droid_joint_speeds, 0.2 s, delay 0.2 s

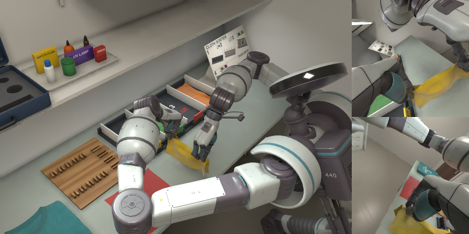R joints 123 23 -81 131 83 -60 19, 417 181 149, 0 3 -100, -3 100 3, 0, tips 21 49 153, 30 66 155, 6 62 153. L joints 122 66 -79 118 117 -65 -39, 598 180 152, 0 -5 -100, -4 100 -5, 0, tips 17 -48 154, 26 -63 155, 5 -58 153. Torso joints 310. Base. Camera -143 965 1131, 53 -57 -63, -72 -69 2

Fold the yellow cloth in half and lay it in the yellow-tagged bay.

[0.01, -0.11, 0.00, -0.07, -0.05, -0.01, 0.04, 1.00, 0.000, 0.000, 0.000, 0.000, 0.000, 0.000, 0.000, 0.000, 0.000, -0.05, 0.10, 0.05, -0.05, 0.11, -0.03, -0.16, 1.00, 0.000, 0.000, 0.000, 0.000, 0.000, 0.000, 0.000, 0.000, 0.000, 0.000, 0.000, 0.000, 0.00]
